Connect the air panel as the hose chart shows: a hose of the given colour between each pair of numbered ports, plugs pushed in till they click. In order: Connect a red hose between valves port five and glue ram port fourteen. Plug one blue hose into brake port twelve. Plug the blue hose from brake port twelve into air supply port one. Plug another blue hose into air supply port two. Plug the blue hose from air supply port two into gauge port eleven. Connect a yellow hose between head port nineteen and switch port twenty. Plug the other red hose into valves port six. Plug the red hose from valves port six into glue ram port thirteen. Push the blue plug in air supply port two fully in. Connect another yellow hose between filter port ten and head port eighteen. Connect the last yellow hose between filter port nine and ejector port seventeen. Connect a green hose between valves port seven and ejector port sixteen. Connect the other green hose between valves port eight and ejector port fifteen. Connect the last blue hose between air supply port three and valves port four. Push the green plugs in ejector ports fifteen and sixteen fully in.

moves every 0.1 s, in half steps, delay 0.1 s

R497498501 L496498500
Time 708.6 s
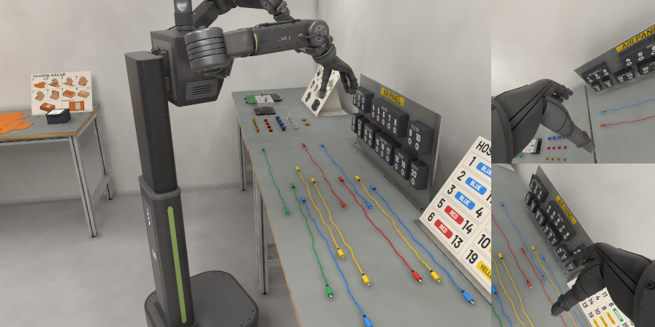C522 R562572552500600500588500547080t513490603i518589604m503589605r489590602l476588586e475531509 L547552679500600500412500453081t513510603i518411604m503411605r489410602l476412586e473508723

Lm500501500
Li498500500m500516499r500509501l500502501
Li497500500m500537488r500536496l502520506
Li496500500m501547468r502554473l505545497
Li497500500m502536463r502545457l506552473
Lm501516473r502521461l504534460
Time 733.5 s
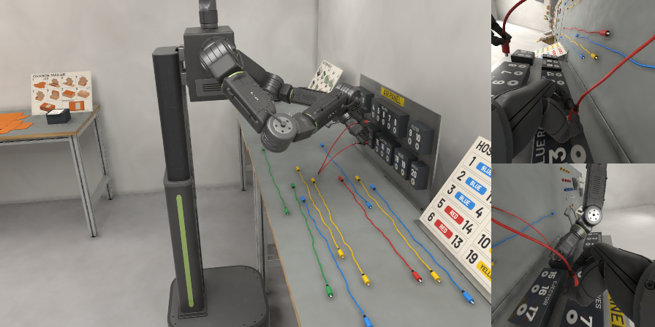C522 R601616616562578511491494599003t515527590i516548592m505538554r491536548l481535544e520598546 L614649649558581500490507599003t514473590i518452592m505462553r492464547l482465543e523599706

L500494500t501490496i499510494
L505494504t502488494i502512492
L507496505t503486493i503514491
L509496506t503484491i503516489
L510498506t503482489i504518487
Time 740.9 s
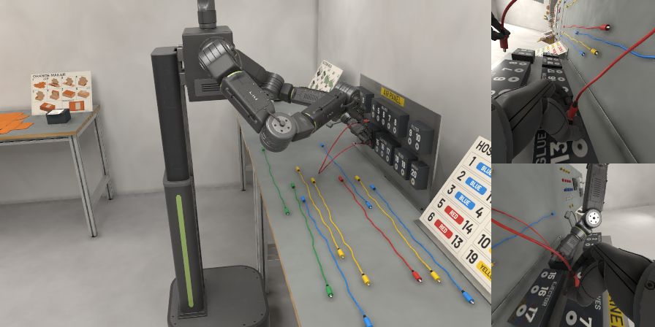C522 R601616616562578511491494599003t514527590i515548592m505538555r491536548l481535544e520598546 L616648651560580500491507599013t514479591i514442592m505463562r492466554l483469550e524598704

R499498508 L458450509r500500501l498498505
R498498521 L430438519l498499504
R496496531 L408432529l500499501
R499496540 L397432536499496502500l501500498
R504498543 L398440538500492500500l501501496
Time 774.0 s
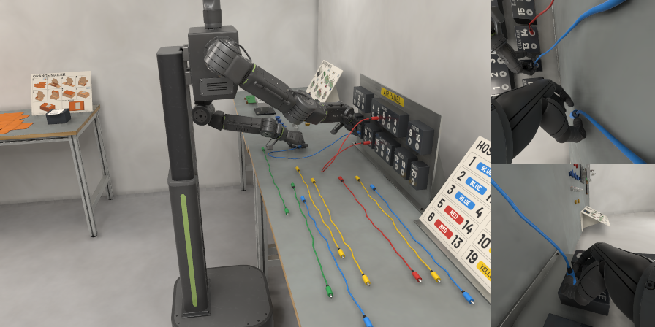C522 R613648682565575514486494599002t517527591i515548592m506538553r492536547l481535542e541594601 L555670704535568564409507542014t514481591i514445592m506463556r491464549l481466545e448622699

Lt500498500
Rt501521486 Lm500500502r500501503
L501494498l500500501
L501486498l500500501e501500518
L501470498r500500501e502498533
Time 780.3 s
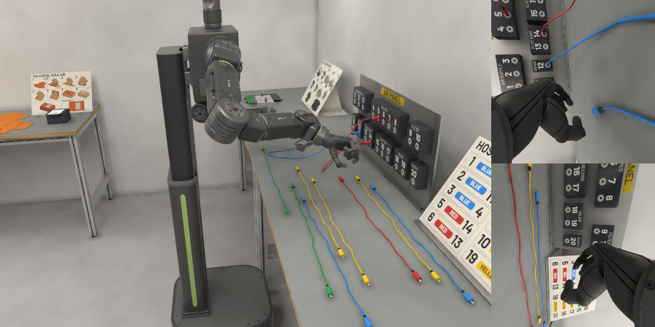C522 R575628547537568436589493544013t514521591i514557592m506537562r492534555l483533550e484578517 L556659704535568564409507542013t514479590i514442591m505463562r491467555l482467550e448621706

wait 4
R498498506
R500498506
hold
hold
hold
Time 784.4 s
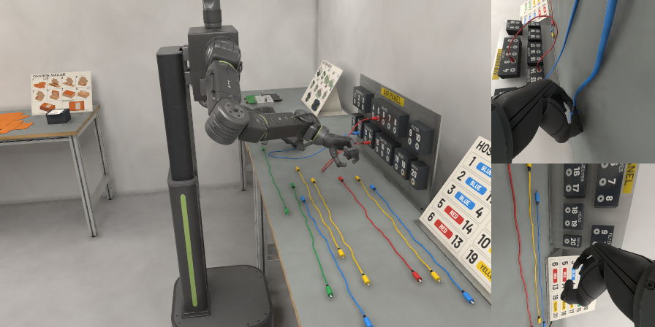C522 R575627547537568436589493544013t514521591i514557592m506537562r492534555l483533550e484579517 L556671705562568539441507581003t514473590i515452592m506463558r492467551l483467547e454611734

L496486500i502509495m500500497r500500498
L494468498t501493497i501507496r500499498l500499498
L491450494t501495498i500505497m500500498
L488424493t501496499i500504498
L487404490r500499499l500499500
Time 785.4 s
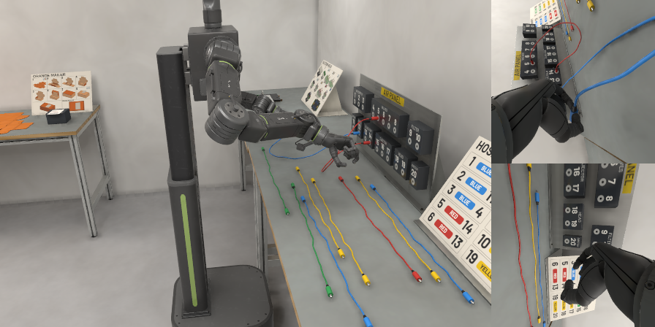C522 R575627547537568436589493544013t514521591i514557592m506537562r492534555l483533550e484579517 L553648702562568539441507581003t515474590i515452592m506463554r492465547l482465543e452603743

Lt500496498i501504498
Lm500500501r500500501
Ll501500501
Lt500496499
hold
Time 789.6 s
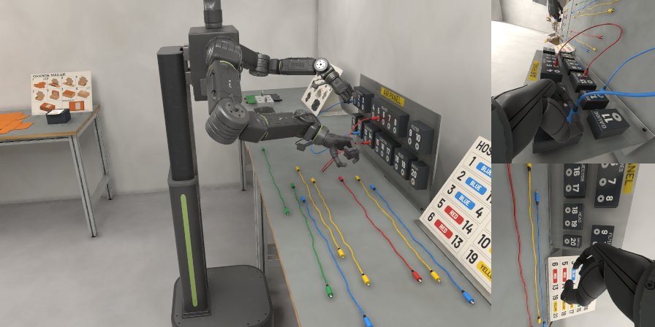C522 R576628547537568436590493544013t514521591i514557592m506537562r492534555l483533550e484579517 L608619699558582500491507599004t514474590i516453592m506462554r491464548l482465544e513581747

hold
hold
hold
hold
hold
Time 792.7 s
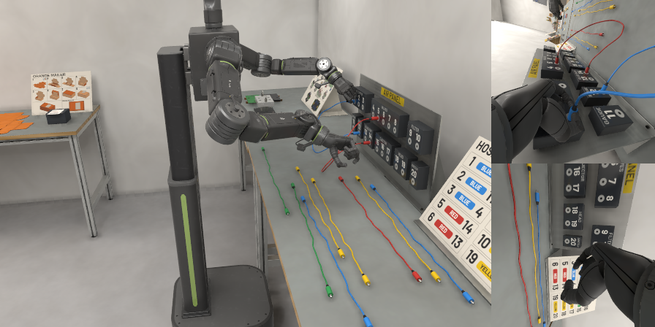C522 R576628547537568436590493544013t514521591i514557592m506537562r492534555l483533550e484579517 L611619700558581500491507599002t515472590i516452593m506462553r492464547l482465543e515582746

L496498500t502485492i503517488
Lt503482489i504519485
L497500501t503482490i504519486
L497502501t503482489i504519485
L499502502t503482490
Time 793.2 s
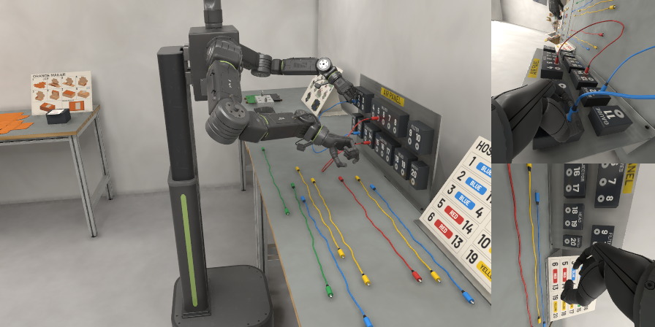C522 R576628547537568436589493544013t514521591i514557592m506537562r492534555l483533550e484579517 L611619700558582500491507599002t514472590i516452593m506462552r492463547l481465542e515582746

L503502503t502486492i503516488
L505500504t502488494i503514490
L507500503t503486493i504516488
L509500504t503484492i504518487
L513500505t503482490i504519485
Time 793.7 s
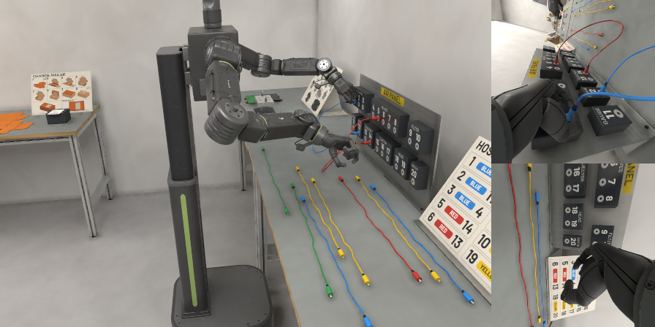C522 R575627547537568436589493544013t514521591i514557592m506537562r492534555l483533550e484579517 L611619700558582500491507599002t514472590i515452592m506462552r492463547l481465542e515582745

L515500506t503480488i505521483
L517500507t503480489
hold
L513500505t502480488i504520484
L507500503
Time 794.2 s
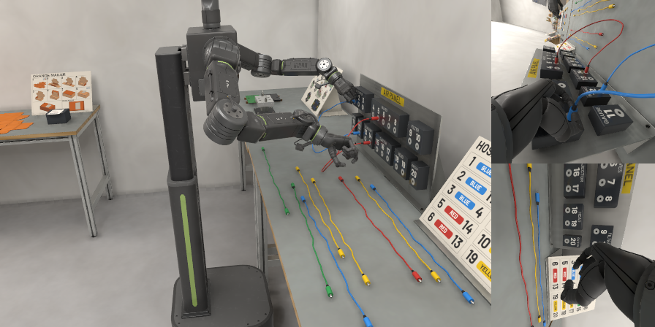C522 R575627547537568436589493544013t514521591i514557592m506537562r492534555l483533550e484579517 L611619700559581500491507599001t515471589i516452592m506462552r492463547l482465542e516582744

L500500500
L498500499
hold
hold
hold
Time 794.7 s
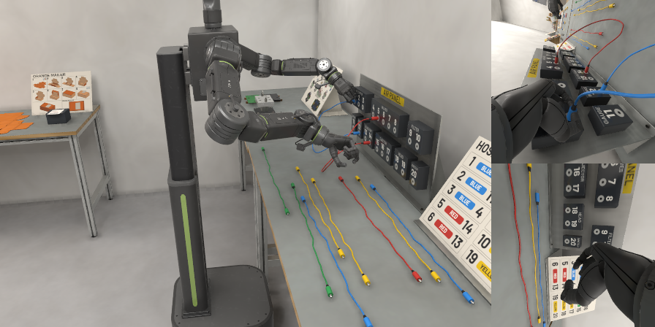C522 R575628547537568436589493544013t514521591i514557592m506537562r492534555l483533550e484579517 L611619700559581500491507599001t514471589i516452592m506462552r492463547l482465542e515582745

hold
Lt502489495i502512493
Lt501500500i500501500
Lt500501500i500499500
Lt500502500i500499500
Li500498499
Lt500502499i500498499
Lt499508501i499491499m500501504r500501503l501502502
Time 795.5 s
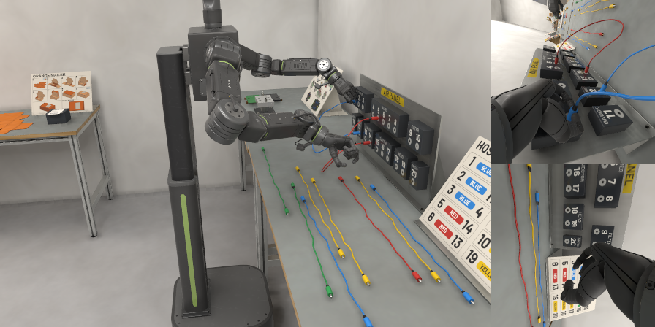C522 R575627547537568436589493544013t514521591i514557592m506537562r492534555l483533550e484579517 L611619700558581500491507599005t514474590i515450593m506462552r492463547l482465542e515582745

Li499492499m500501505l500502505
Lt500504501i499495500m500500505r500502506l500502505
Lt500499500m500500505r500501503l499500507
L498494499m500500505r500502503l500500508
L492486499r500501503l499500506
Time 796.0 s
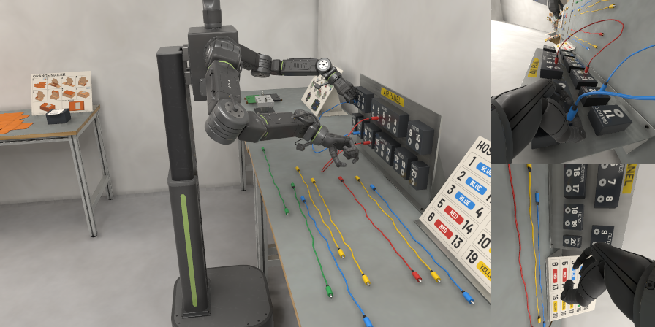C522 R575627548537568436589493544013t514521591i514557592m506537562r492534555l483533550e484579517 L611619700558581500491507599015t514480591i514442592m506463558r492465552l482467547e515582745

L476474501l499500505
L453464509500496500500
L423460520500492500500r500500501l500500501
L394462532503486499500m500500501l501500499
R494502504500502500500 L373478535503478499500
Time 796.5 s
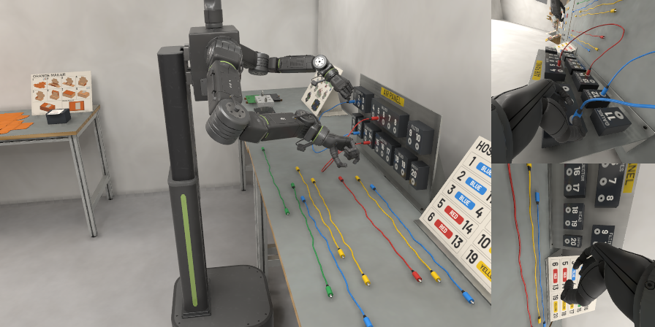C522 R576628547537568436590493544013t514521591i514557592m506537563r492534555l483533550e484579517 L606615701558581501489507599013t514479590i514442592m506463562r492466555l481467554e510580750

R495510507500506500500 L364498526503470499500
R497520507500508500500 L361518512503462499500l500500498
R498526510500512500500 L360536499503456497500
R497532512500512500500 L366546489504454495500
R498534514500514500500 L376550486504452495500l500500499
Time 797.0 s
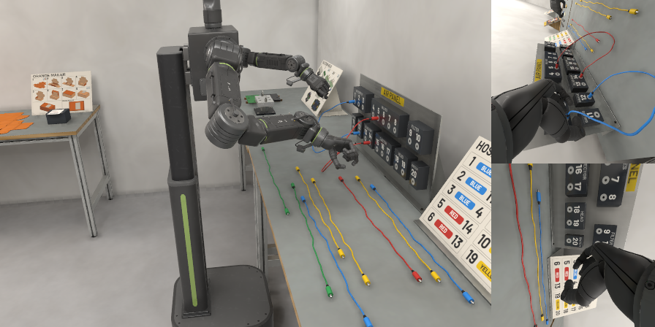C522 R575630548534568435591493541013t514521591i514557592m506537562r492534555l483533550e484584519 L580615706557580516468504595013t514479590i514442592m506463563r492466555l482467551e488573763

R504534517500514500500 L403548489504450495500
R513532516500514500500 L436544493505448493500
R521530517500512500500 L467538495505446493500e492570473
R527532518500512500500 L484536496505446493500e503582462
R530530517500510500500 L491532496505446493500
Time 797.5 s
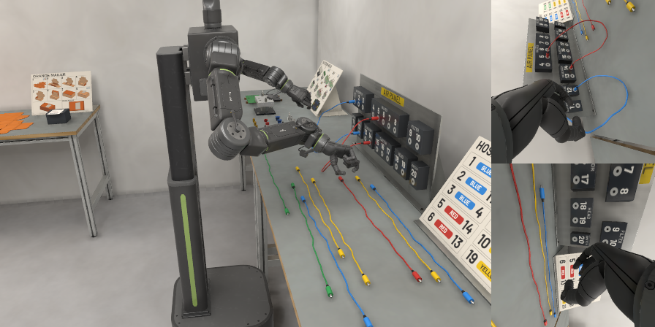C522 R576637551528568432595493532013t514521591i514557592m506537562r492534555l483533550e485595526 L562625705551578537438502579013t514479590i514442592m506463563r492466555l482467550e477579762

R533530515500512500500 L491530496507446494500
R530530517501510498500 L493528497507446494500
R530530517501512498500 L494530498508446497500
R530530517500510500500 L500530494507448494500e495606407
R533528515500512500500 L502532494507448494500e457636357
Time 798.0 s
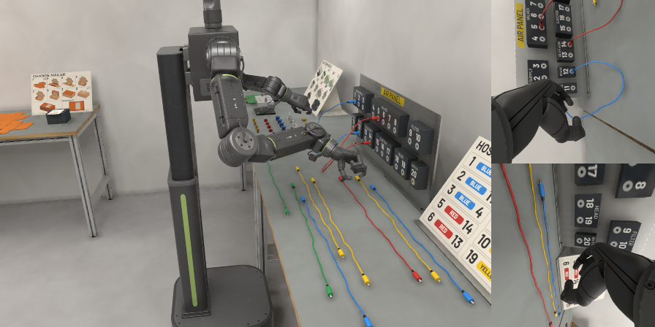C522 R583643554522568430597493524013t514521591i514557592m506537562r492534555l483533550e490605535 L560631705537574556414503552013t514479590i514442592m506463563r492466555l482467550e479596752

R534530516500512500500 L503536499506448496500e433644319
R534530516500512500500 L497540503507446499500e434624307
R545532516501510498500 L495544507509448499500e452590322
R564536518501510498500 L496546505509452499500e473558349
R583540519501508498500 L499548502507456499500e491538375
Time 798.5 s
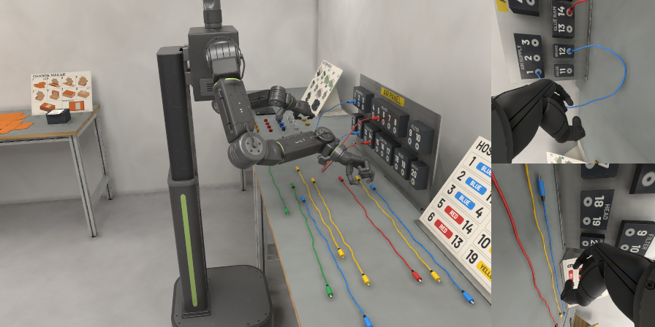C522 R590649557516568428599493516013t514521591i514557592m506537562r492534555l483533550e497611545 L560637705517572568402505519013t514479590i514442592m506463563r492466555l482467550e470620722

R598542520500508500500 L500548500507458499500e502524395
R593538521500506500500 L501544498505464498500e505516414
R574528515 L499534497505474498500e506510431
R549518512501504498500 L499522497503484497500e501506449
R527510507 L498512499503490499500e499504461
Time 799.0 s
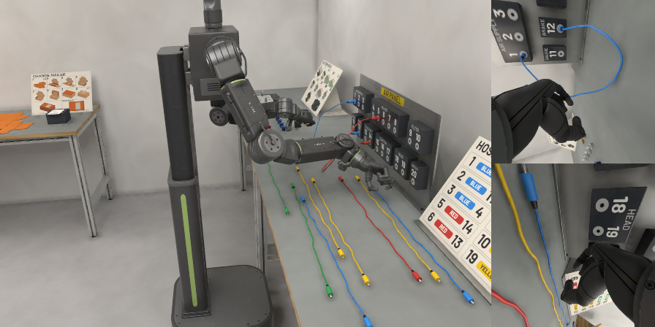C522 R607658561512567427599493510013t514521591i514557592m506537562r492534555l483533550e512613559 L560646706498569573401506492013t514479590i514442592m506463563r492466555l482467550e469625702

R514504503 L498506499e499502471
hold
hold
hold
hold
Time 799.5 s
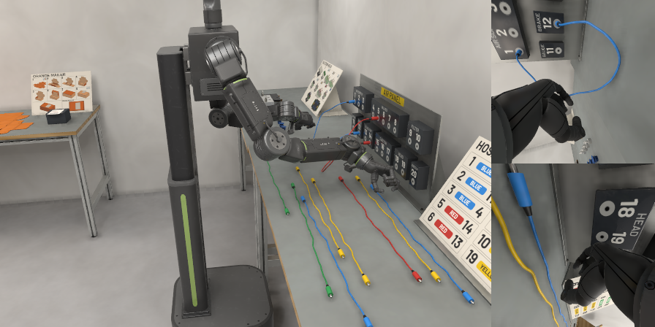C522 R611659561512568427599493509013t514521591i514557592m506537562r492534555l483533550e515612562 L560648706495568573401507487013t514479590i514442592m506463563r492466555l482467550e468626696

hold
B500496500
B500489500
B500481500
B500473500
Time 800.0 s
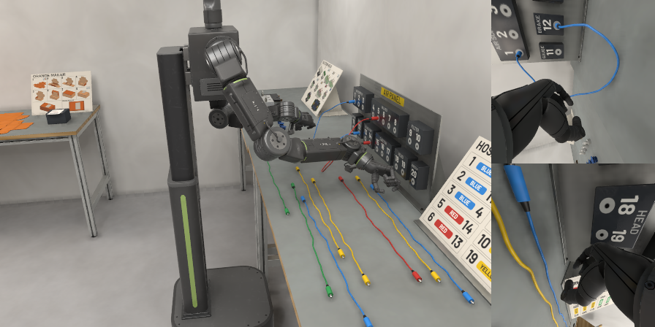C522 R611659560512567427599493509013t514521591i514557592m506537562r492534555l483533550e516612560 L560648705495568573401507487013t514479590i514442592m506463563r492466555l482467550e469626694

B500466500
B500459500
B499453500
B499448500
B500443500
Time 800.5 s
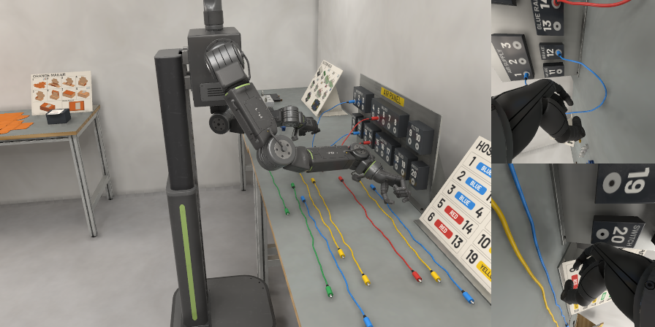C522 R613659538512568427599493509013t514521591i514557592m506537562r492534555l483533550e517612541 L562648683495568573401507487013t514479590i514442592m506463563r492466555l482467550e470626676

B500439500
B500436500
B499434500
B499433500
B499433500
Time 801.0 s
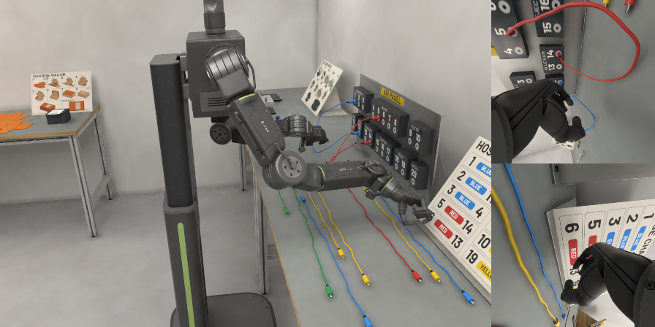C522 R616659508512568427599493509013t514521591i514557592m506537562r492534555l483533550e520612509 L565648653495568573401507487013t514479590i514442592m506463563r492466555l482467550e473626643

B500434500
B500435500
B500438500
B500443500
B500448500
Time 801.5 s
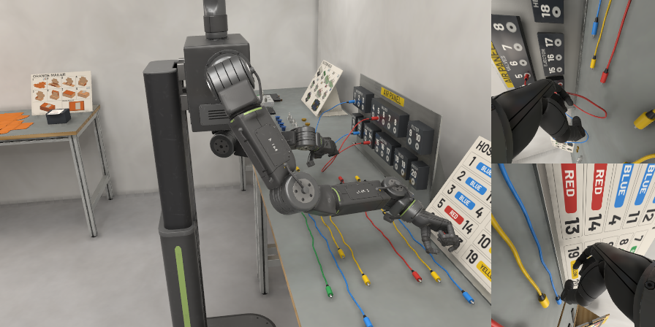C522 R619659471512568427599493509013t514521591i514557592m506537562r492534555l483533550e523612475 L568648615495568574401507487013t514479590i514442592m506463563r492466555l482467550e476626609

B499453500
B499458500
L497500503 B500465500
B500473500
B500480500
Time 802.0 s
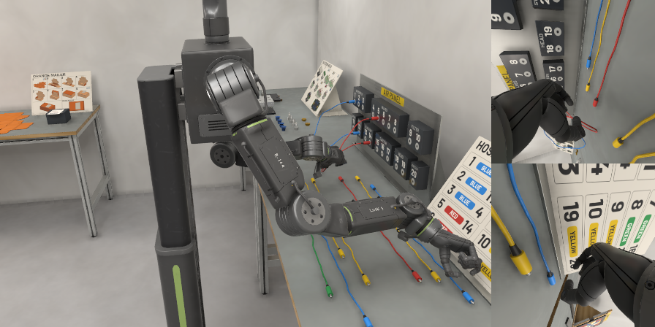C522 R621659448512568427599493509013t514521591i514557592m506537562r492534555l483533550e525613451 L570648593495568574401507487013t514479590i514442592m506463563r492466555l482467550e478626585

B500488500
hold
hold
L519506506e516500481
R496498500 L542512504e534500469
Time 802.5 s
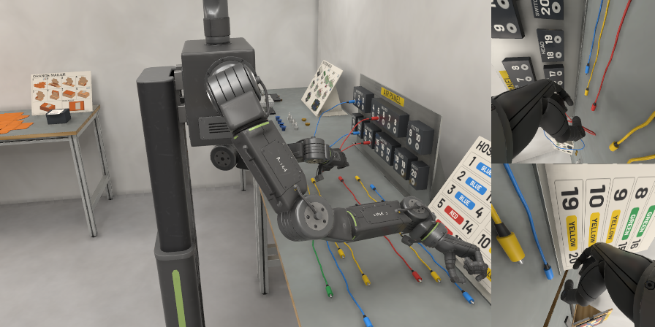C522 R622659445512568427599493509013t514521591i514557592m506537562r492534555l483533550e526613445 L570648589495568573401507487013t514479590i514442592m506463563r492466555l482467550e479626580

L570520503e560500469
R495500496 L589528504
L601530507
R494496500 L606532511498502499500e603484501
L608532512e607476507
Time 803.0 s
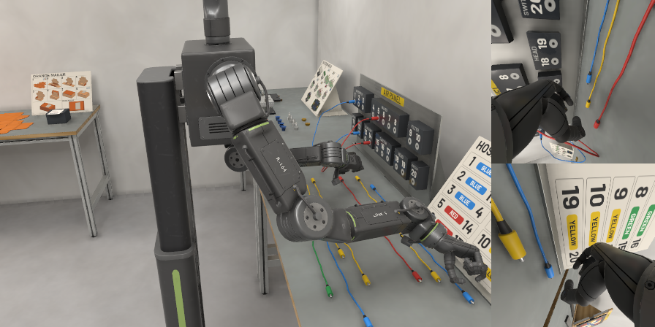C522 R621659444512568427599493509013t514521591i514557592m506537562r492534555l483533550e526613445 L584652590494567574401506487013t514479590i514442592m506463563r492466555l482467550e490625575

R493496501500502500500 L606532511
L591526509
R496498500 L575522507
L550514505
L529508503
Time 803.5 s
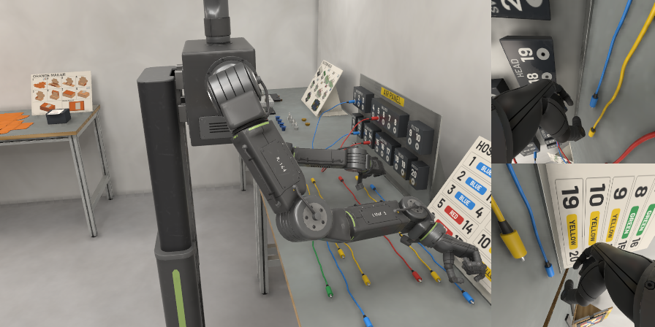C522 R621659444511568427599493508013t514521591i514557592m506537563r492534555l483533550e525613445 L605659592495567574401506487013t514479590i514442592m506463563r492466555l482467550e510620575

hold
hold
hold
R497498501
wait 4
R498498499
hold
hold
R501520503 L501520503500502500500
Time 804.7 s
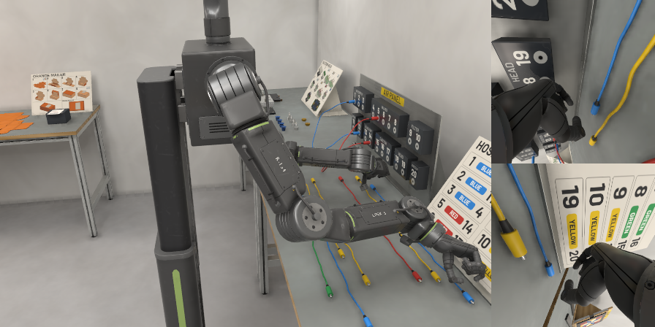C522 R620659444511568427599493508013t514521591i514557592m506537562r492534555l483533550e525613444 L607659592495568573401507488013t514479590i514442592m506463563r492466555l482467550e514618575

R504542506 L504542506500504500500
R506556507 L504556506
R504554506 L502556505500504500500
R500544504 L499544502
R497532501 L497532501
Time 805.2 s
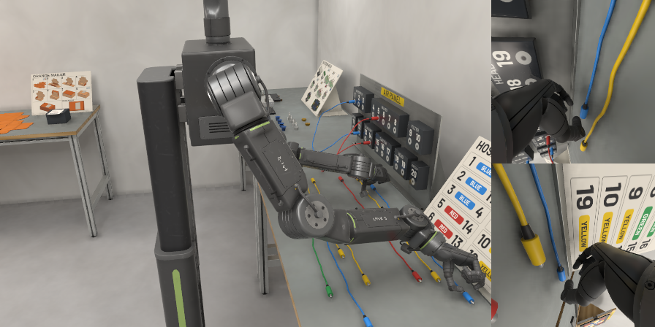C522 R621665444511568427599493508013t514521591i514557592m506537563r492534555l483533550e527613448 L608666593496568574401506489013t514479590i514442592m506463563r492466555l482467550e516617575

R497518501
hold
Lt501500500
hold
hold
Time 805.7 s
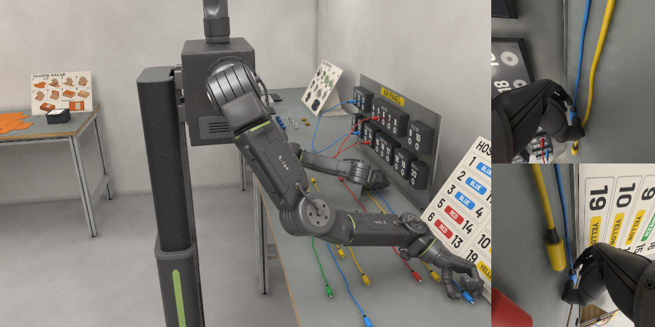C522 R621671445511568427599493508013t513522590i514557592m506537562r492534555l483533550e528613451 L608671593497568573401506490013t513478590i514442592m506463563r492466555l482467550e517617575

R498500504
R498500506 Lt502501501
hold
Rt503499501
L497502501
Lt503501501
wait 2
Rt502505500i500495500 Lt502496501i500505500
hold
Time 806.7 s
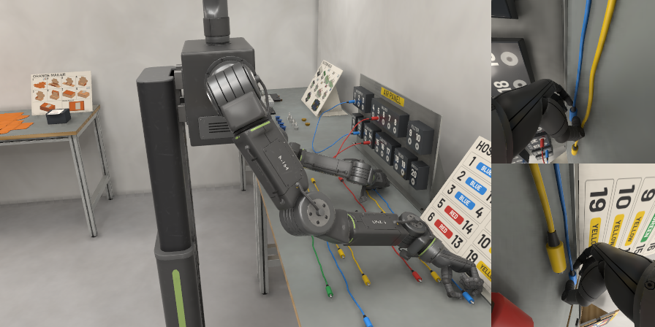C522 R622671445511568427599493508013t513522591i514557592m506537562r492534555l483533550e528613451 L608671593497568573401506490013t513478590i514442592m506463563r492466555l482467550e517617575

Ri501495500 Li501505499
Rt501503500i501495500 Lt502497500i501506500
Ri501495500 Lt502497500
Ri500495500 Li501505500
Lt501497500i500505500
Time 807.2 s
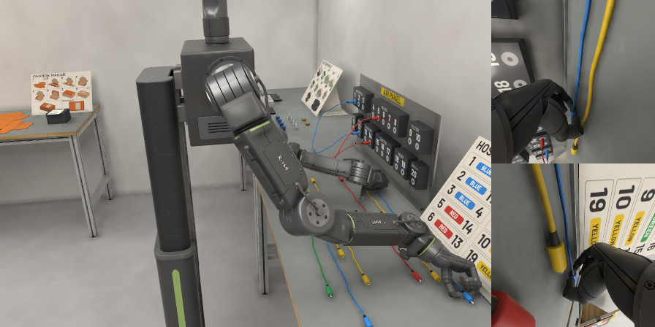C522 R621671445511568427599493508005t513526590i515550592m506537562r492534555l483533550e528613451 L608671592497568573401506490006t513475591i515450592m506463563r492466555l482467550e517617575

Rt501502499i500496498m500500499 Lt501501500i500505500
Rt502507496i502493495m500500497r500500497l500500498 Lt502497498i501504498m500500499l500500499
Rt502510495i502490494 Lt502492496i502508495m500500497r500500498l501500498
Rm500500497 Lt502487495i502511493
Rt502511496i502489495m500500497r500500498l501500498 Lm500500497r500500497l501500498
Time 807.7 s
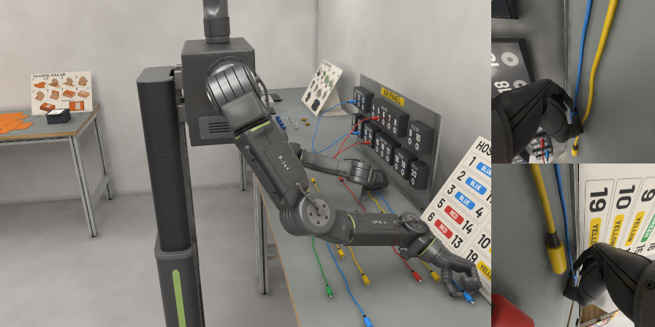C522 R622671445511568427599493508003t514527590i516548591m506537560r492534553l482533548e528613451 L608670593497568573401507490003t514474590i516452592m506463561r492466555l482467550e517617575

Rt502509496i502491495r500500498 Lt502489495m500500497l501500498
Rt501506498i501494497m500500497r500500498l501500498 Lr500500498
Rt501507497i501493496r499500498l500500498 Lm500500497r500500498l500500498
Rt501508496i501492495m500500498r499500498 Lr500500498l500500498
R500498500t502507497i502493496m500500498r500500498l500500498 L496506498
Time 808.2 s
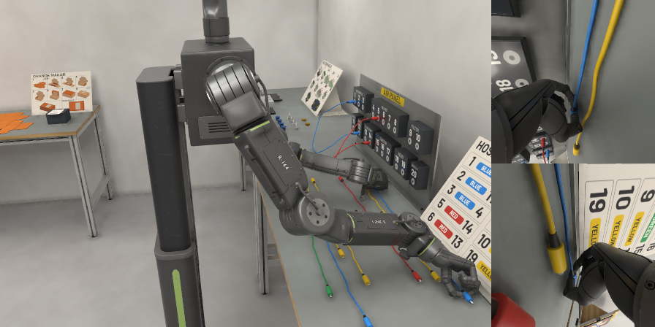C522 R621671446511568427599493508003t514527590i515548592m506537556r492534551l483533546e528613451 L609670593498568573401507490002t513472590i520453591m506463557r492467552l483467547e517617575

R499492502t501506498i501494497m500500498r500501498l500501499 L495500496m500500498r500500498l500500498
R497480503t501505498i501495497m500500498l500501499 L493488495
R491464507m500501498 L489472491
R474450506r500501499l500501499 L474454489m500499498r499499499l500499499
R452440506 L453440487t502494497i496507496
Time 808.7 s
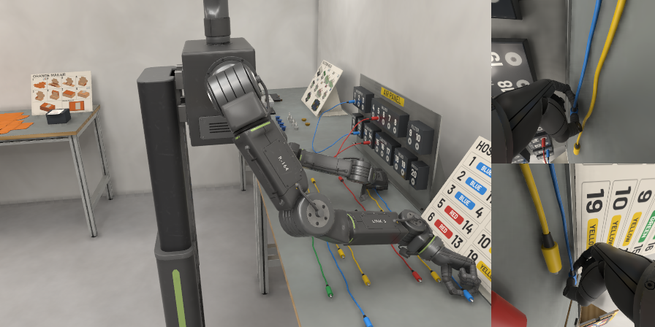C522 R621669446511568427599493508003t514527590i515548592m506537553r492535548l482534544e527614450 L608669592497568573401506490001t513472589i521453592m506463554r492467549l482467544e515618575

R429436504t501506498i501494497 L430436486t502495498i496506497r500499499
R411434500t501507497i501493496l500501500 L413434486t503494498i498508496r500499499l500499499
R400436500t501508497i501492496 L402434486t502491496i501510494
R396436501t501509496i502491495e408516471 L398434484t501490495i502510493r500499499
R394436500t501510495i502490494e395526498 L396434485t501489495i502511493l500499500
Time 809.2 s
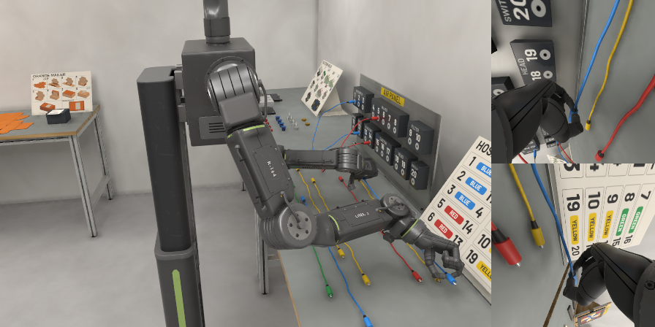C522 R610658447511568428599492509004t514527590i515548592m506538552r492536548l482535543e515615440 L598658589498568573401507491003t514473590i516453592m506462553r492465548l482466543e501623575

R392434499t501511495i502489494e384534524 L396434485r500499499e409512489
R398436497t502512495e385530539 L399438487e411508474
R406442496e393526549 L408444488
R427456494e418518547 L428456492
R455472494 L455472494
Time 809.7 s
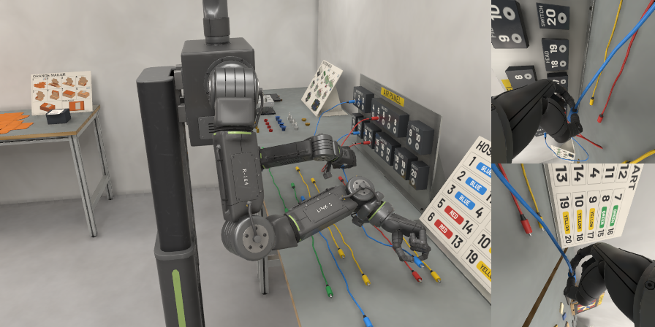C522 R589644447512569428599492509002t513528590i519547592m506538552r492536548l482535543e493620442 L576644586498568573401507491003t513473590i517453592m506462553r492464547l482465543e483626573

hold
hold
Rt503507497i498492495r500501499 Lt500493497i500508495
R497500501t503504498i497494496 Lt500496499i500505497
hold
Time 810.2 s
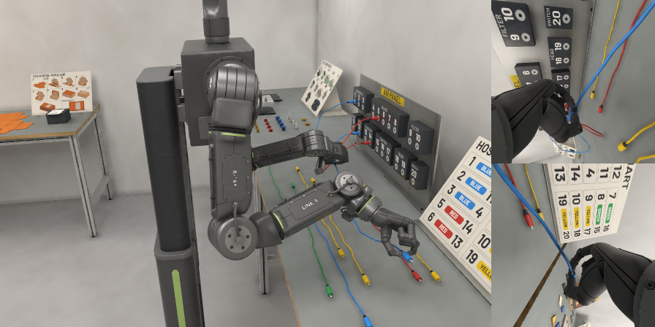C522 R583641446511568427599493508002t513528590i520547592m506538552r492536547l482535543e487622446 L571641585497568573401506490003t513473590i516453592m506462553r492464547l482465543e478626572

Ri498494497 Li501506497
Ri500495497
hold
hold
hold
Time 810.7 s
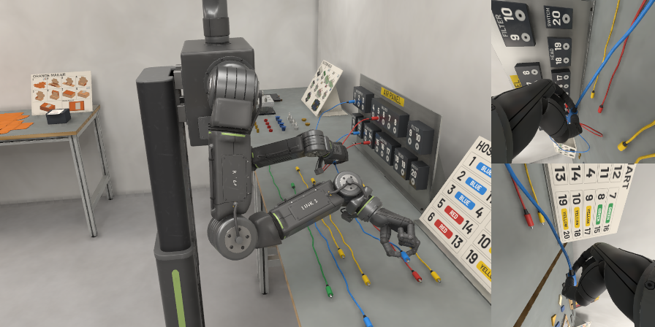C522 R583641446511568427599493508004t516526590i515547592m506538552r492536547l482535543e487622446 L571641585497568573401506490003t512474590i515453592m506462553r492464547l482465543e478626572

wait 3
B500504500
Rt499506498 B500511500
L497500503 B500521500
B500530500
B500539500
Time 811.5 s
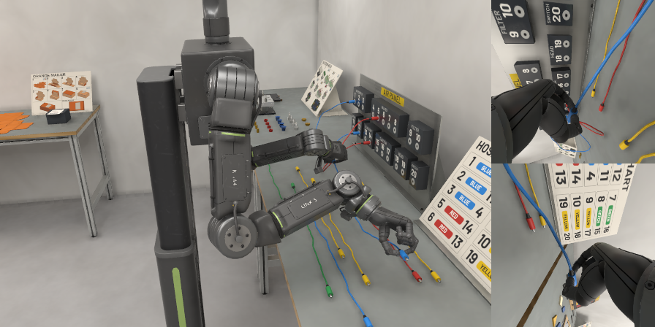C522 R583641449511568428599493508004t515526591i515547592m506538552r492536547l482535543e487622451 L570641588497567574401506490003t512474590i515453592m506462553r492464547l482465543e478626576

B500546500
B500552500
B500558500
B500563499
B500567499
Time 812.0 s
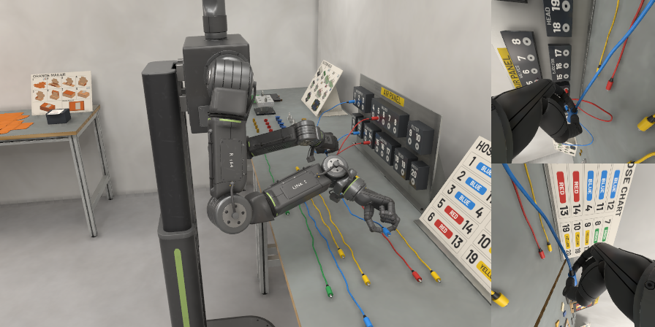C522 R580641475511568427599493508004t514526591i515547592m506538552r492536547l482535543e484622476 L568641614497568574401506490003t512474590i515453592m506462553r492464547l482465543e475626601

B500569500
B500571500
B501571500
B501571500
B500568500
